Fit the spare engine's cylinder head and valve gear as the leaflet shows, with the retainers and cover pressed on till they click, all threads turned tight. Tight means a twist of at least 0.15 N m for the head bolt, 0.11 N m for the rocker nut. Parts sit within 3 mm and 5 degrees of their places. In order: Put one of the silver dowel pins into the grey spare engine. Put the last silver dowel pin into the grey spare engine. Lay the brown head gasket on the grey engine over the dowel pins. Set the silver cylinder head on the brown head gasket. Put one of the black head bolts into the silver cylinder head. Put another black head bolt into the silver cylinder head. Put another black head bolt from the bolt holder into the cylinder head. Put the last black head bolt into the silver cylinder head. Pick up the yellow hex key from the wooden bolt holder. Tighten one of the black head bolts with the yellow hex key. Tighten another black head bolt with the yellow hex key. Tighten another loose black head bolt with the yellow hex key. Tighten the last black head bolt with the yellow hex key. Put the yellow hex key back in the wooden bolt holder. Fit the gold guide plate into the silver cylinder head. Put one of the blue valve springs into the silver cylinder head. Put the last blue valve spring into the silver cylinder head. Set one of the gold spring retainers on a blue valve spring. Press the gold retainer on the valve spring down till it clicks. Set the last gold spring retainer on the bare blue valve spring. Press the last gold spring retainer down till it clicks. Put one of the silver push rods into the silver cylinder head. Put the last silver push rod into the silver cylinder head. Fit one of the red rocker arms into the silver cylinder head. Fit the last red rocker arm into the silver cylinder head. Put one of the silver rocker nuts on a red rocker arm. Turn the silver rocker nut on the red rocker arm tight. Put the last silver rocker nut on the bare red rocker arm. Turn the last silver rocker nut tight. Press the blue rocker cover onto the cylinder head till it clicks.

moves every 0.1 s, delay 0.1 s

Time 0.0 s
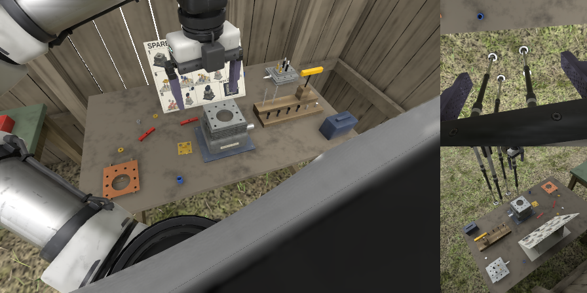C554 R491569331500600500589500546110e418535283 E473554

hold
E510500
E535499
E567499
E591498
E597498
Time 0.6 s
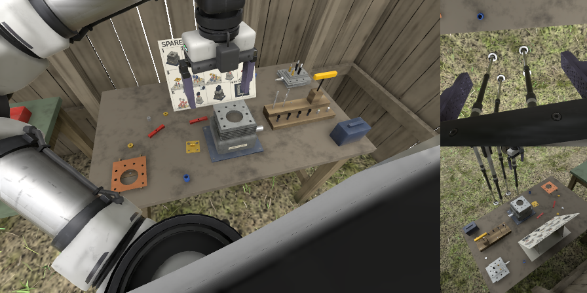C554 R505569331500600500595500532110e426535294 E481554

E579499
hold
hold
hold
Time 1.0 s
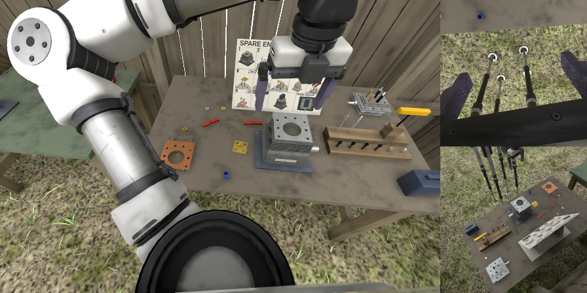C553 R535569324500600500600500502110e448535314 E499554

hold
hold
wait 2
R500498500
R500492500e500492500
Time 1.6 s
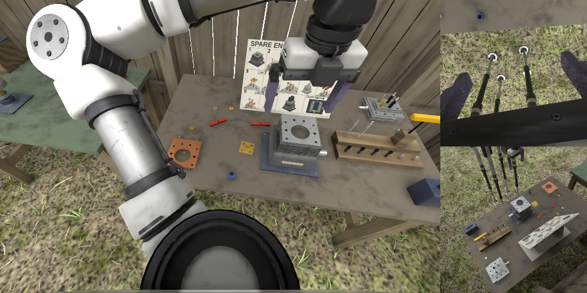C553 R537569323500600500600500500110e450535314 E500554

R500484500e500483500
R500478500e500477500
R500480500e500479500
R500486500e500485500
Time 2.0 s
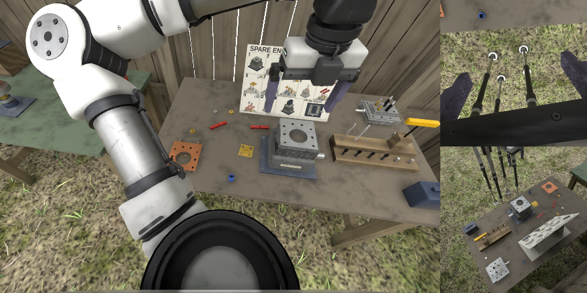C553 R537569323500600500600500500110e450535314 E500554

R500494500
hold
hold
hold
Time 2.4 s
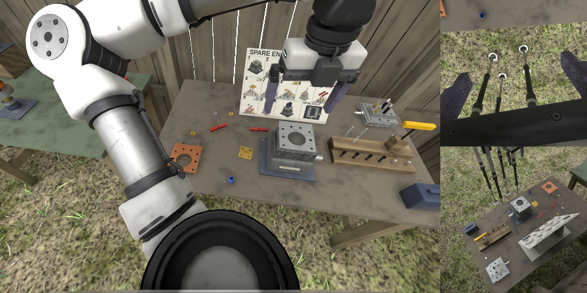C553 R537569323500600500600500500110e450535314 E500554

hold
B500498500
B501493500
B502486500
B503479500
B503473500
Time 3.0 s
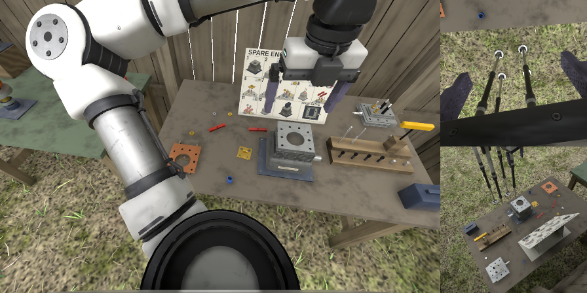C553 R537569323500600500600500500110e451535314 E500554

B504469501
B504464501
B505461501
B505457500
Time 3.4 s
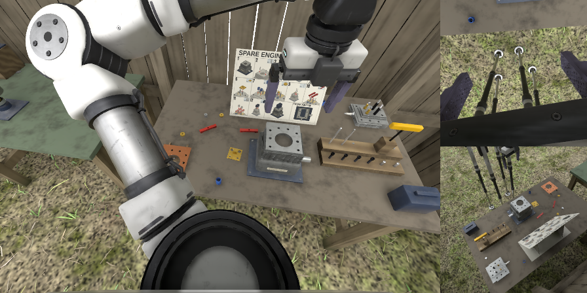C553 R537569323500600500600500500110e452535315 E500554

B505456500
B505454500
B506455501
B506456501
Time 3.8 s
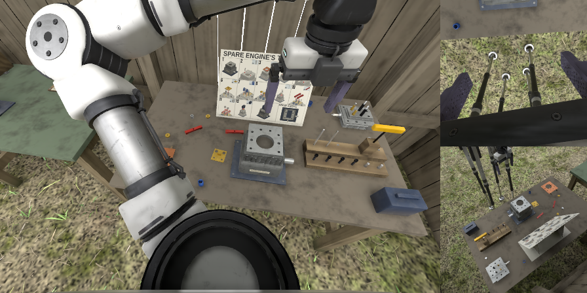C553 R537569323500600500600500500110e452535315 E500554

B505458501
B504461500
B504465500
B504469500
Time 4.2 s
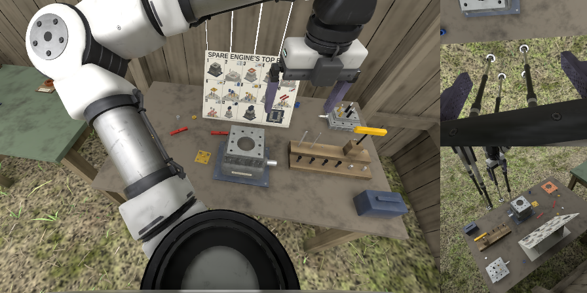C553 R537569323500600500600500500110e451535315 E500554

B504474501
B503481501
B501487500
hold
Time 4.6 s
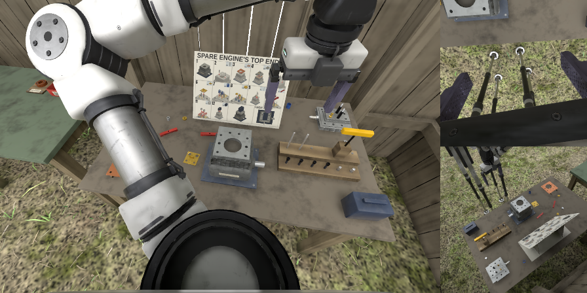C553 R537569323500600500600500500110e450535314 E500554

hold
hold
hold
hold
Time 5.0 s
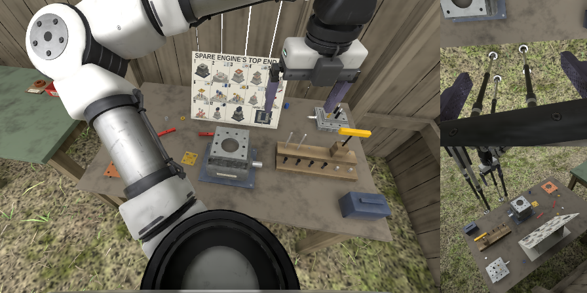C553 R537569323500600500600500500110e450535314 E500554

hold
hold
hold
R505505501500500500460
R512511503500501500460
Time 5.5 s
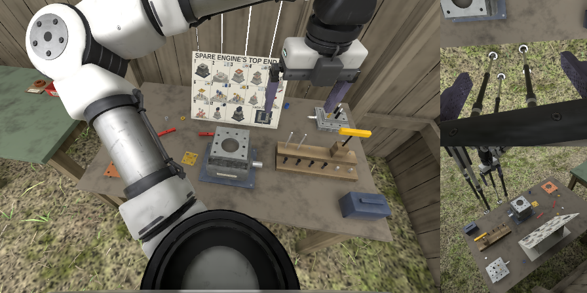C553 R537569323500600500600500500110e450535315 E500554

R524523506500502500460
R535532509500502500500
R544541511500502500500
R548545513500503499500
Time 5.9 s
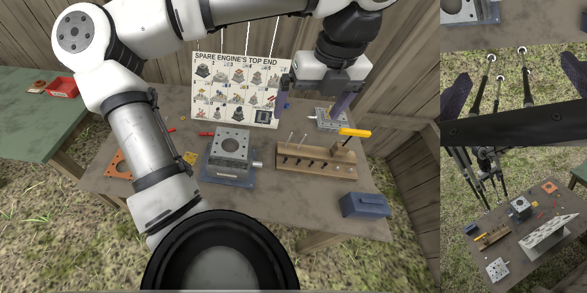C553 R547579326499600500600501498110e460537322 E500554

R550547513500503499500
R550548513500503499460
R551548513501503499460
R551548513501503499461
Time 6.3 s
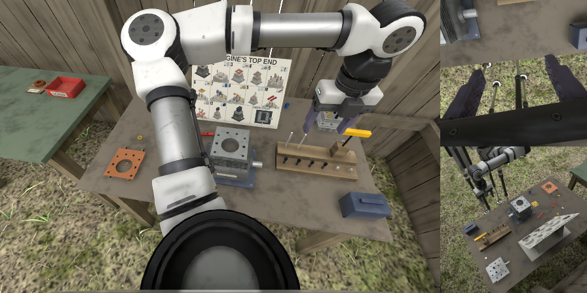C553 R567598331500600499600500494060e478544332 E500554

R551547513500503499500
R551548514500503499500
R551548514500503500500
R551548513501503500500
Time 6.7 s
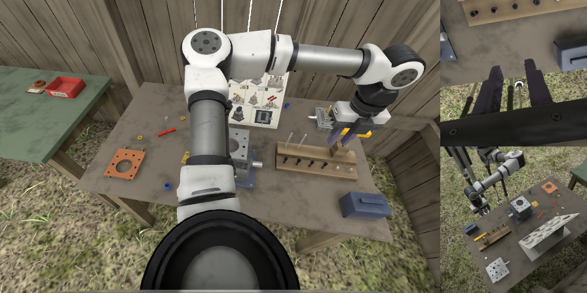C553 R586617336500600499599500490028e499554337 E500554

R550548513501503499500
R548547513501503499500
R540544511500503499500
R530539508
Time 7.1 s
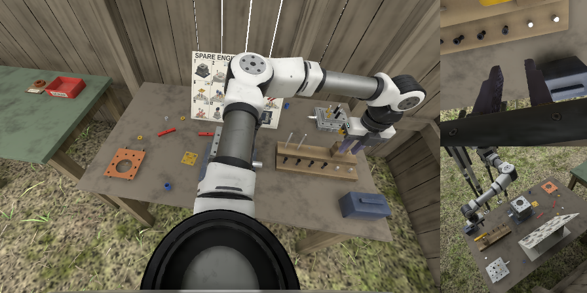C553 R606636341499600500599501485028e518566337 E500554

R517537505
R507536502
R501531501
R500523501
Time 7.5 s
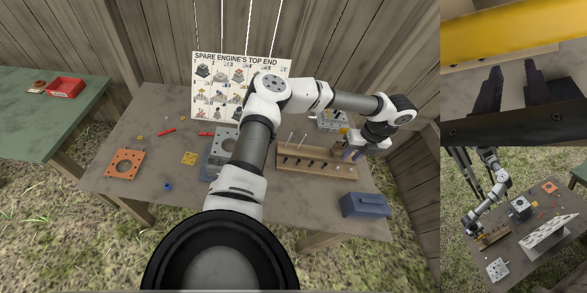C553 R612651343500600499599500484028e523574336 E500554

R500511500
hold
hold
R500500501
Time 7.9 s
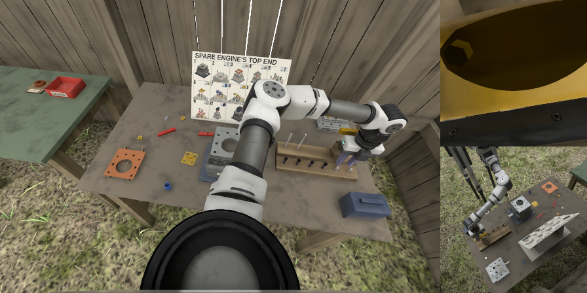C553 R612655343500600500599500484028e523576336 E500554

hold
R500503501
R499507501
R499515502
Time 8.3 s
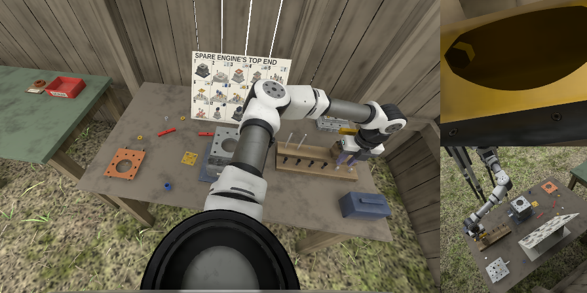C553 R612656343500600500599500484028e523576336 E500554

R499524503
R500526502
R500521501
R500512500
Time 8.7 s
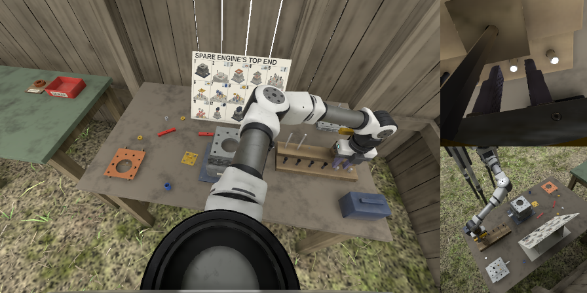C553 R611664344500600500599500484028e524581336 E500554

hold
hold
R500500500
R500500500500500500494
hold
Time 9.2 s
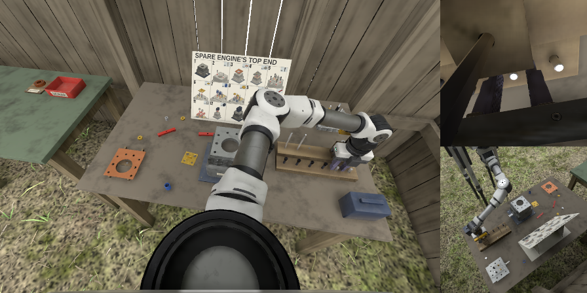C553 R611666344500600500599500484028e524582336 E500554

hold
R500500500500500500494
hold
R500500500500500500494
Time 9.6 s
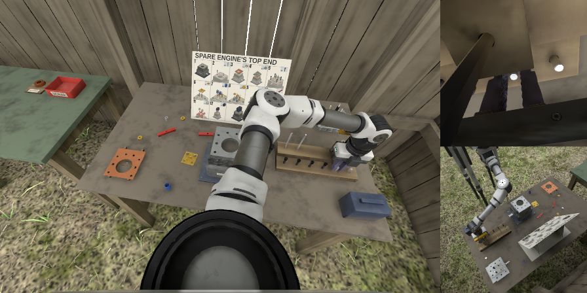C553 R611666344500600500599500484017e524582336 E500554

hold
R500500500500500500497
hold
hold
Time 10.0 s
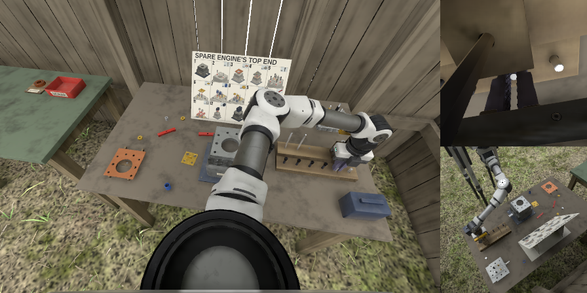C553 R611666344500600500599500484009e524582336 E500554

hold
R500500500500500500497
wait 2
R500493500
R500483500
R500467500
R500455500
R500448500
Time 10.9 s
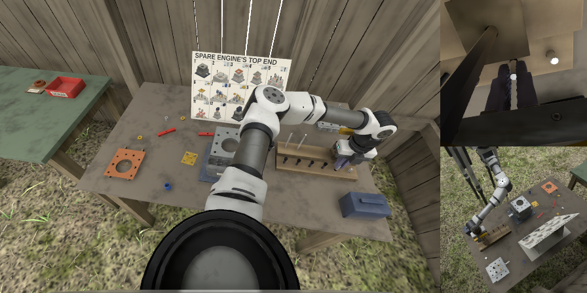C553 R611658344500600500599500484009e523576336 E500554

R499451500
R497462500
R493475500
R479484501
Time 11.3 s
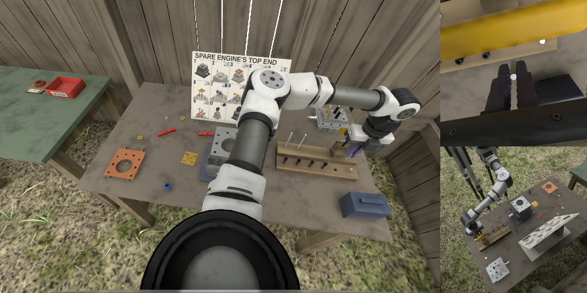C553 R611640344500600500599500484009e520567337 E500554

R463489503
R447490504
R438492504500500500500
R432493504
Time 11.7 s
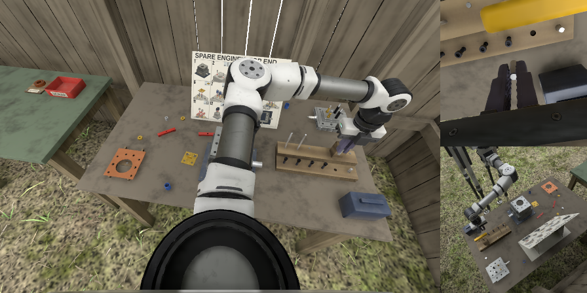C553 R595635345500600500599500484009e502563339 E500554

R431494504
R431494504
R431495504
R430495504
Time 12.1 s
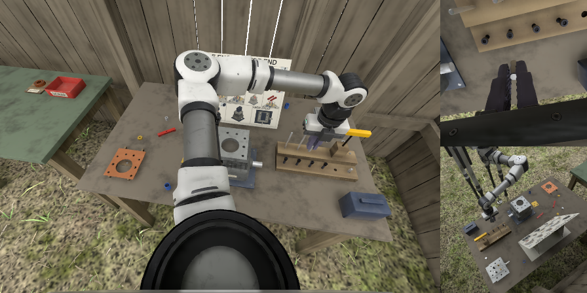C553 R568633346501600500599499484009e475560335 E500554

R430495504
R431495504
R432495504
R437495504
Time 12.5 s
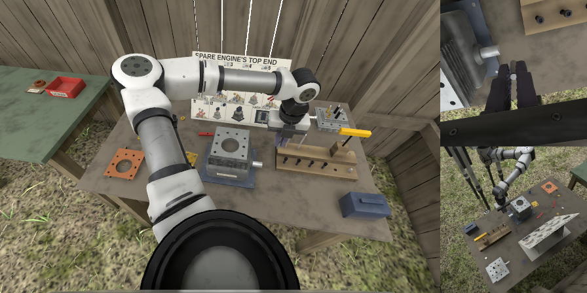C553 R540631347501600500599499484009e450557324 E500554

R444495504
R459497503
R474498502
R489499500
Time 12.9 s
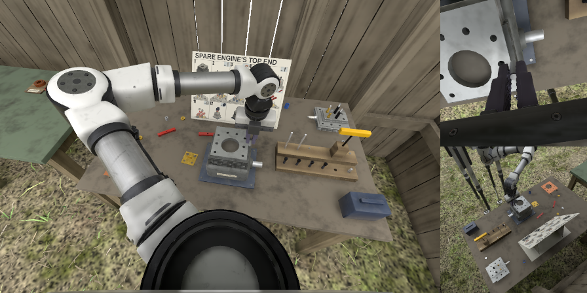C553 R520629348501600500599499484009e437557313 E500554

R496500500
hold
hold
hold
R500504500
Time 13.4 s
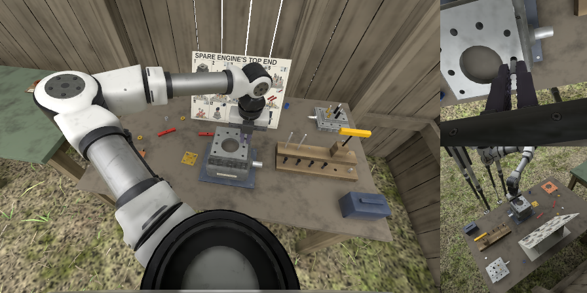C553 R518629348500600500599500484009e436557312 E500554

R500509500
R500512500
R500512500
R500511500
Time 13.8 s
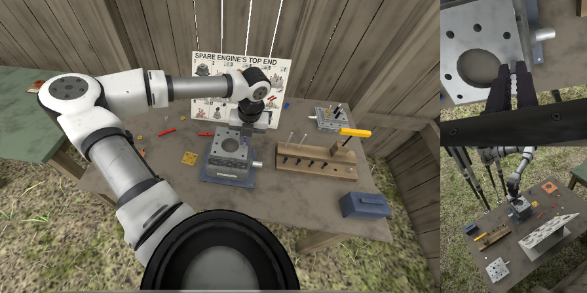C553 R518633348500600499599500484009e436558313 E500554

R500510500
R500506500
hold
hold
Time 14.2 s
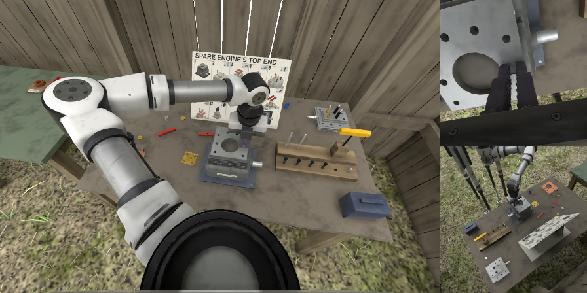C553 R518635348500600500599500484009e436560313 E500554

R500501500500500500512
hold
hold
hold
R500496500
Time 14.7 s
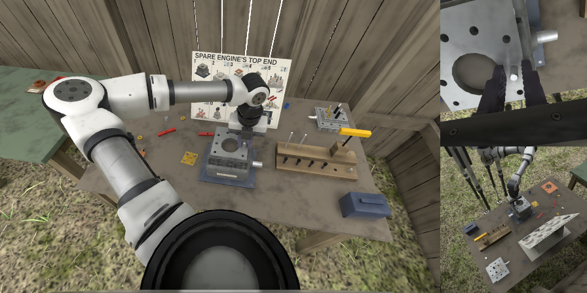C553 R518636348500600500599500484021e436560313 E500554

R500489500
R500480500500500500508
R500472499
R505473499
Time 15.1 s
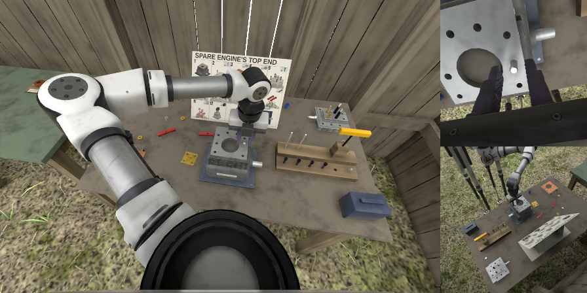C553 R518629348500600500599500484029e436556312 E500554

R513482499
R528494498
R545502497
R559507495
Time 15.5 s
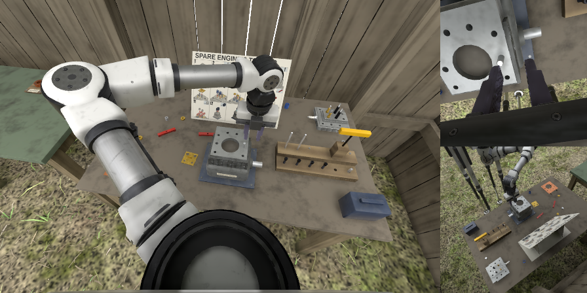C553 R528625348500600500599500484029e443554318 E500554

R567509494
R570511494
R570512494
R570512494
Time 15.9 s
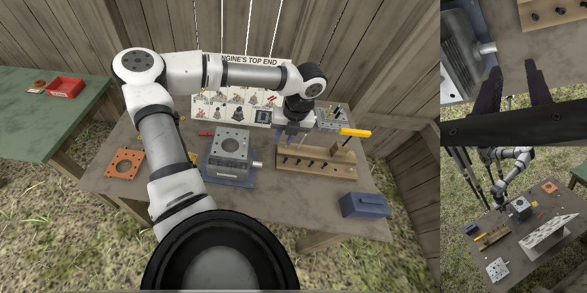C553 R555629346500600499599500484029e467556332 E500554

R570512494
R570512494
R569512494
R569512494
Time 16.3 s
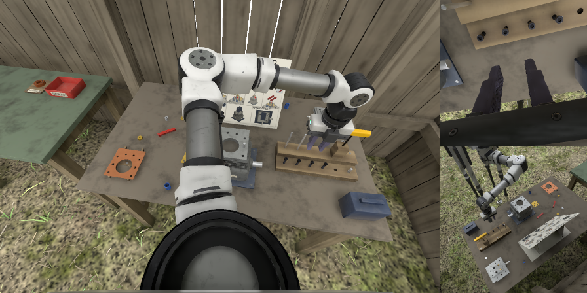C553 R583634343500600499599500484029e494561339 E500554

R569512494
R569513495
R568513495
R559514496
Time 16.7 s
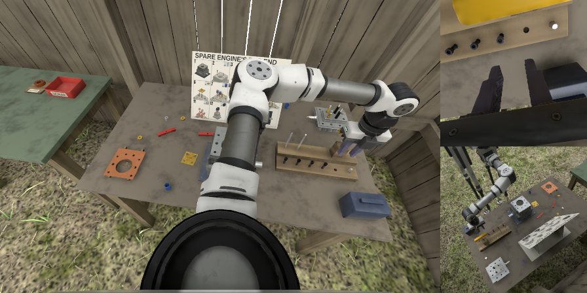C553 R611639341499600500599501484029e521566336 E500554

R545516496
R528522499
R513529500
R503531502
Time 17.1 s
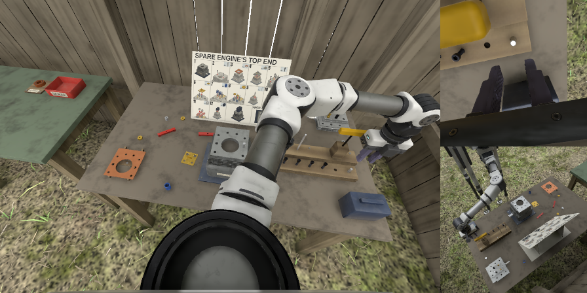C553 R624647340500600500599500484029e535573332 E500554

R499527501
R499517501
hold
hold
